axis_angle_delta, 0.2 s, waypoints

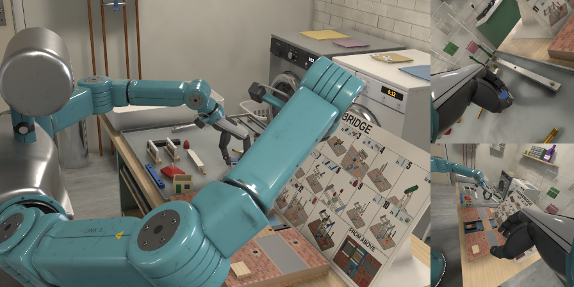R 507 -276 294, -26 27 -93, 71 70 1, 38, tips 15 20 124, 21 74 126, 4 73 125. L 682 288 32, 0 0 -100, -96 28 0, 15, tips 16 -31 124, 21 -62 125, 4 -60 125. Base. Camera 110 -966 673, 35 85 -39, 93 -37 1

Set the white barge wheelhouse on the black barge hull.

right position: 0.0 0.0 0.0; thumb: 0.0 -0.1 0.0; index: 0.0 0.1 0.0; middle: 0.0 0.0 0.0
left position: 0.0 0.0 0.9; gripper: 0.0; thumb: 0.1 -1.6 -0.5; index: -0.1 1.1 -0.4; middle: 0.0 0.8 -0.3
